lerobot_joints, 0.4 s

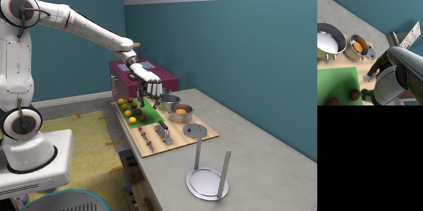R joints -29 8 110 -69 79 61, 555 97 99, -14 -24 -96, 78 -62 5, 25, tips 21 34 176, 22 99 178, 8 62 105, -14 57 94, -30 55 84. Torso joints 374. Base. Camera 348 -704 508, 27 85 -45, 95 -30 0
{"j1.pos": -28.8, "j2.pos": 8.3, "j3.pos": 110.0, "j4.pos": -69.5, "j5.pos": 79.3, "j6.pos": 61.0, "grip.pos": 19, "thumb_x.pos": 21.1, "thumb_y.pos": 34.0, "thumb_z.pos": 176.3, "index_x.pos": 22.5, "index_y.pos": 98.8, "index_z.pos": 178.1, "middle_x.pos": 8.2, "middle_y.pos": 62.2, "middle_z.pos": 105.4, "ring_x.pos": -13.6, "ring_y.pos": 57.4, "ring_z.pos": 93.7, "little_x.pos": -30.3, "little_y.pos": 55.1, "little_z.pos": 84.4, "t1.pos": 373.8, "forward.pos": 0.0, "left.pos": 0.0, "turn_left.pos": 0.0}

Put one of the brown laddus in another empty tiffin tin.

{"j1.pos": -31.7, "j2.pos": 8.7, "j3.pos": 113.4, "j4.pos": -70.9, "j5.pos": 82.1, "j6.pos": 62.1, "grip.pos": 18, "thumb_x.pos": 21.3, "thumb_y.pos": 34.3, "thumb_z.pos": 176.3, "index_x.pos": 21.9, "index_y.pos": 98.9, "index_z.pos": 178.0, "middle_x.pos": 8.0, "middle_y.pos": 62.1, "middle_z.pos": 105.4, "ring_x.pos": -13.7, "ring_y.pos": 57.6, "ring_z.pos": 92.9, "little_x.pos": -30.1, "little_y.pos": 55.0, "little_z.pos": 84.4, "t1.pos": 373.9, "forward.pos": 0.0, "left.pos": 0.0, "turn_left.pos": 0.0}
